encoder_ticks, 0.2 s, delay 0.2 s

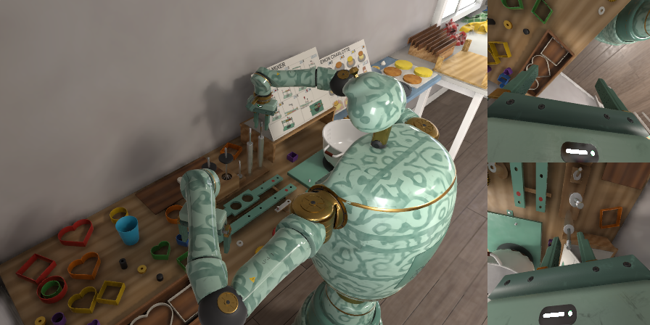R joints 106 12 -113 51 -98 97 -110, 612 -135 1057, 0 0 -100, 90 44 0, 32. L joints 92 103 -70 137 -122 127 -70, 256 416 1117, -1 1 -100, -86 -50 0, 110. Torso joints 371. Base. Camera -289 767 1943, 57 -51 -65, -67 -75 0
3258,2180,761,2626,931,3157,792,32,3094,3223,1257,3604,660,3491,1252,110,371,0,0,2048

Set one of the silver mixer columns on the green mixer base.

3213,2179,763,2621,923,3110,814,32,3094,3223,1257,3604,660,3491,1252,110,372,0,0,2048
